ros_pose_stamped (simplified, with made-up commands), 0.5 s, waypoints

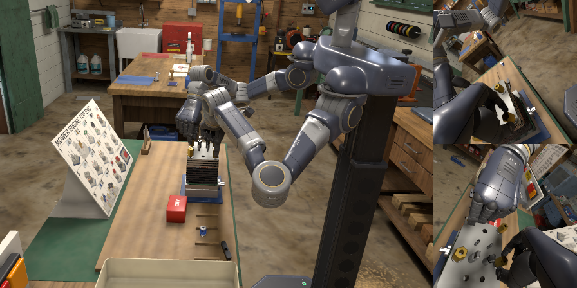R 484 -44 198, -1 -1 -100, 35 94 -1, 10, tips 14 29 124, 15 64 125, 6 44 70, -9 40 62, -21 39 56. L 401 40 199, 0 0 -100, -2 100 0, 9, tips 16 -30 124, 15 -65 125, 7 -44 68, -9 -40 60, -21 -39 54. Base. Camera 456 1158 722, -4 -91 -41, -100 2 6
right_pose: {position: {x: 0.4844, y: -0.0445, z: 0.1982}, orientation: {x: -0.175, y: -0.984, z: 0.006, w: 0.002}}
right_gripper: {position: 0.0104}
right_thumb: {thumb_x: 0.0138, thumb_y: 0.0287, thumb_z: 0.1236}
right_index: {index_x: 0.0155, index_y: 0.0641, index_z: 0.1251}
right_middle: {middle_x: 0.0061, middle_y: 0.0440, middle_z: 0.0698}
right_ring: {ring_x: -0.0094, ring_y: 0.0398, ring_z: 0.0616}
right_little: {little_x: -0.0212, little_y: 0.0394, little_z: 0.0558}
left_pose: {position: {x: 0.4012, y: 0.0404, z: 0.1985}, orientation: {x: 0.012, y: -1.000, z: -0.002, w: 0.002}}
left_gripper: {position: 0.0094}
left_thumb: {thumb_x: 0.0156, thumb_y: -0.0302, thumb_z: 0.1240}
left_index: {index_x: 0.0154, index_y: -0.0651, index_z: 0.1252}
left_middle: {middle_x: 0.0069, middle_y: -0.0442, middle_z: 0.0677}
left_ring: {ring_x: -0.0093, ring_y: -0.0396, ring_z: 0.0601}
left_little: {little_x: -0.0212, little_y: -0.0393, little_z: 0.0542}
base: {forward: 0.0000, left: 0.0000, turn_left: 0.000}

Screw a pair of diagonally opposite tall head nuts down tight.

right_pose: {position: {x: 0.4847, y: -0.0435, z: 0.1983}, orientation: {x: 0.338, y: -0.941, z: 0.002, w: 0.001}}
right_gripper: {position: 0.0058}
right_thumb: {thumb_x: 0.0148, thumb_y: 0.0323, thumb_z: 0.1243}
right_index: {index_x: 0.0152, index_y: 0.0608, index_z: 0.1254}
right_middle: {middle_x: 0.0061, middle_y: 0.0440, middle_z: 0.0748}
right_ring: {ring_x: -0.0104, ring_y: 0.0398, ring_z: 0.0658}
right_little: {little_x: -0.0212, little_y: 0.0394, little_z: 0.0599}
left_pose: {position: {x: 0.4013, y: 0.0402, z: 0.1984}, orientation: {x: 0.507, y: -0.862, z: -0.003, w: 0.001}}
left_gripper: {position: 0.0043}
left_thumb: {thumb_x: 0.0148, thumb_y: -0.0335, thumb_z: 0.1239}
left_index: {index_x: 0.0154, index_y: -0.0607, index_z: 0.1253}
left_middle: {middle_x: 0.0059, middle_y: -0.0431, middle_z: 0.0739}
left_ring: {ring_x: -0.0103, ring_y: -0.0406, ring_z: 0.0661}
left_little: {little_x: -0.0212, little_y: -0.0393, little_z: 0.0592}
